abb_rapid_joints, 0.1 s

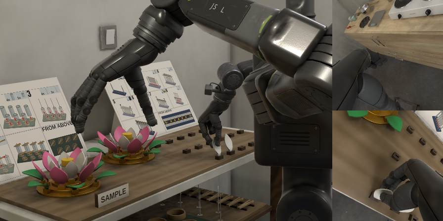R joints 85 100 -97 126 67 -65 51, 302 -438 63, -25 10 -96, 91 -33 -27, 0, tips 15 38 124, 23 53 126, 6 53 125, -10 41 65, -21 39 59. L joints 66 119 -29 137 96 -86 57, 242 423 317, 0 0 -100, -87 -50 0, 96, tips 15 12 123, 21 -106 124, 4 -106 125, -13 -107 122, -28 -104 102. Torso joints 318. Base. Camera -133 1226 504, 33 -92 -19, -94 -33 -3
T_ROB_R: MoveAbsJ [85.2,100.1,-97.1,125.7,66.6,-64.5,51.5], vmax, fine, tool0;
T_ROB_R: g_MoveTo 0.0;
T_ROB_R: Set_thumb [15.1,38.5,124.2];
T_ROB_R: Set_index [23.3,52.8,125.6];
T_ROB_R: Set_middle [5.9,53.1,125.0];
T_ROB_R: Set_ring [-10.0,40.5,64.9];
T_ROB_R: Set_little [-21.3,39.1,58.7];
T_ROB_L: MoveAbsJ [66.3,118.7,-28.8,137.0,96.1,-85.9,56.7], vmax, fine, tool0;
T_ROB_L: g_MoveTo 96.0;
T_ROB_L: Set_thumb [15.1,12.0,123.1];
T_ROB_L: Set_index [21.1,-105.7,124.2];
T_ROB_L: Set_middle [4.0,-106.2,125.3];
T_ROB_L: Set_ring [-12.5,-106.9,121.5];
T_ROB_L: Set_little [-28.1,-104.4,102.2];
Set_torso [318.4];
Set_base [0.0,0.0,0.0];

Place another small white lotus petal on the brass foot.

T_ROB_R: MoveAbsJ [85.8,100.4,-95.5,126.1,68.0,-66.3,50.8], vmax, fine, tool0;
T_ROB_R: Set_thumb [16.1,49.3,120.4];
T_ROB_R: Set_index [22.8,49.5,124.2];
T_ROB_R: Set_middle [5.9,49.1,123.0];
T_ROB_R: Set_ring [-10.0,40.5,62.7];
T_ROB_R: Set_little [-20.1,39.0,56.7];
